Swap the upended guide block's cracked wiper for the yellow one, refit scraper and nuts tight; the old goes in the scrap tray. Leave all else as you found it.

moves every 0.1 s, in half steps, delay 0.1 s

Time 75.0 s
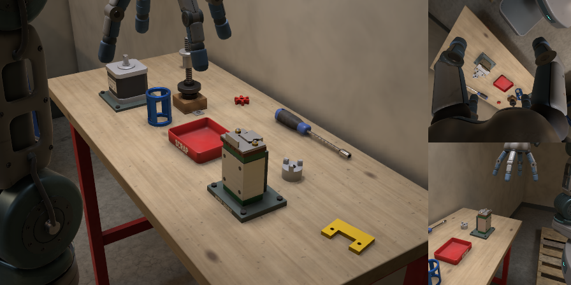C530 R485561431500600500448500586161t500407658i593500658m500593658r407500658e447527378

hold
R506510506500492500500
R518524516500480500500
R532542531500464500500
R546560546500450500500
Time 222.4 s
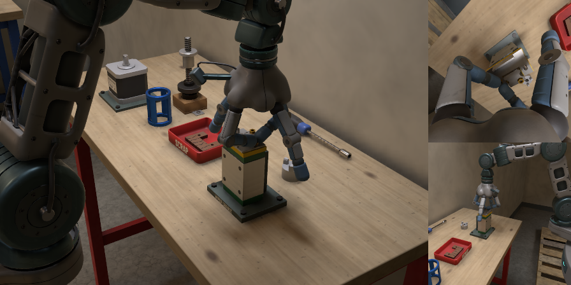C530 R518615445500600500576500565002t500490627i608500650m500511627r392500650e465532400

R500500500500402500500i503500498
R500500500500386500500i504500497r495500497
R501500498500382500500i507500494r492500494
R500500500500382500500i509500493r491500493
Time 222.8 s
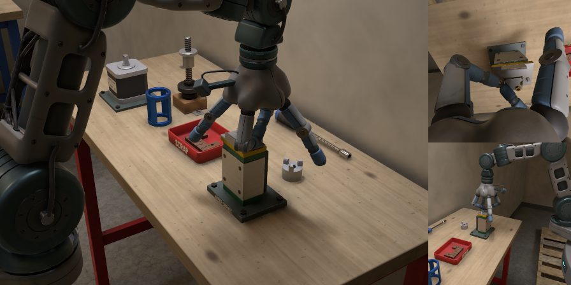C530 R518615445500600500514500599010t500486627i613500647m500514627r386500647e466533399

R499500502500382500500i508500493r492500494
R500500500500382500500i506500495r494500495
R501500498500384500500t500505500i504500496m500495500
R500500500500394500500r498500498
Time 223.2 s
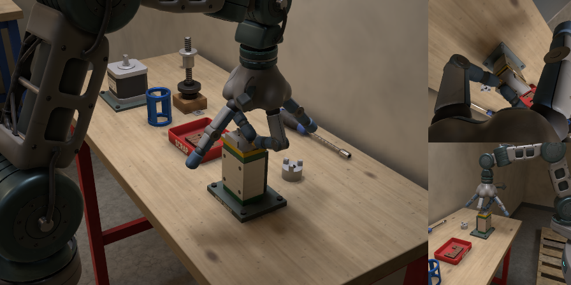C530 R518615445500600500432500574010t500486627i622500640m500514627r377500639e467534397

R500500500500410500500t500505500m500495500
R500500500500446500500t500503500m500500499
Rt500501498i499500501m500498497r501500501
Rt500501497i497500503m500497496r503500503
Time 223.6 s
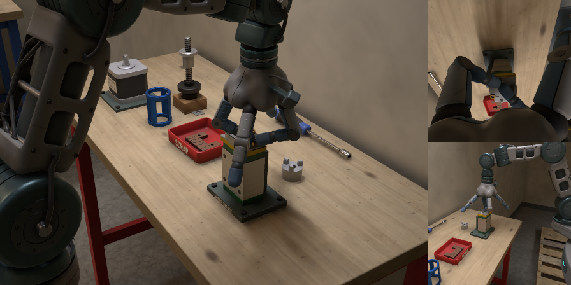C530 R518615445500600500404500529002t500490628i624500638m500511628r376500638e467534397

Rt500502498i496500503m500496497r504500504
R500500500501508498500i495500504r505500504
R500500500501548498500t500503498i494500505m500495497r504500504
R500500500500594500500r504500504
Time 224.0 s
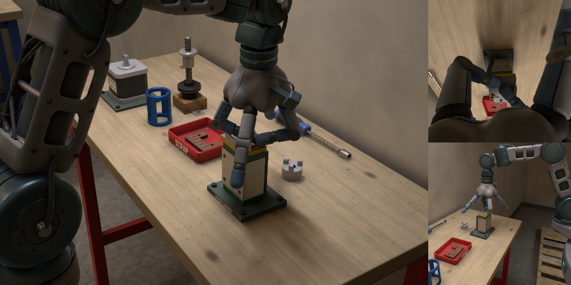C530 R518615445500600500406500535002t500490627i620500641m500511627r381500642e467534397

R500500500499614502500t500503497i495500504m500494496r506500505e501500503
R500500500500618500500i493500505m500494495
R500500500500618500500t500504496i493500505
R500500500500618500500t500505496i493500505m500493494
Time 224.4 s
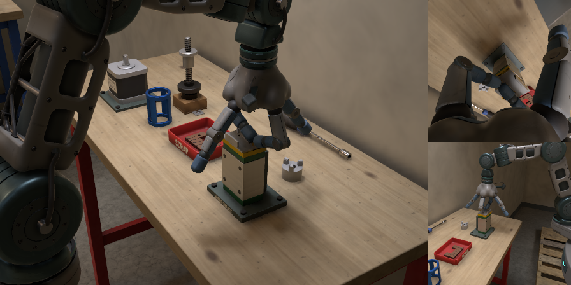C530 R518615445500600500464500593002t500490628i613500647m500511627r386500647e466533398

R500500500500616500500i493500505r502500501
R500502500500616500500t500505495i493500504m500492493r502500502
R500502500500616500500i493500504r503500502
R500500500500606500500t500504496i497500502m500494495r503500502
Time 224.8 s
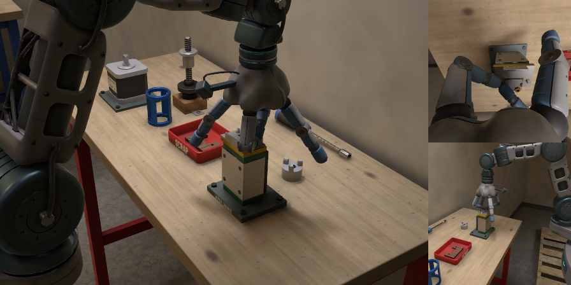C530 R518615445500600500539500592002t500490628i606500652m500511627r388500648e465533399

R500500500500558500500t500501499i502500499m500498499r501500500
R500500500500500500500t500499500i504500498m500501500r498500499
R500500500500442500500t500497500m500504500
R500500500500400500500t500496500
